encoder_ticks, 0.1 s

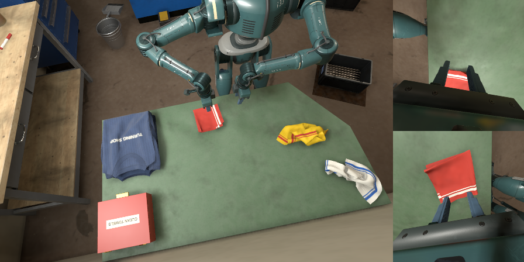R joints 79 77 -92 124 84 -77 -42, 352 -304 925, 1 8 -100, -100 1 -1, 39. L joints 87 -6 -100 89 87 -76 6, 345 -138 925, 0 -8 -100, 100 -1 0, 40. Torso joints 424. Base. Camera 871 -382 1843, -39 -1 -92, 18 98 -8
2952,2927,997,3461,3000,1174,1565,39,3042,1974,913,3060,3038,1183,2111,40,424,0,0,2048

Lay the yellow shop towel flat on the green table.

2952,2927,997,3461,3000,1174,1565,39,3042,1974,914,3060,3038,1183,2111,40,424,0,9,2049
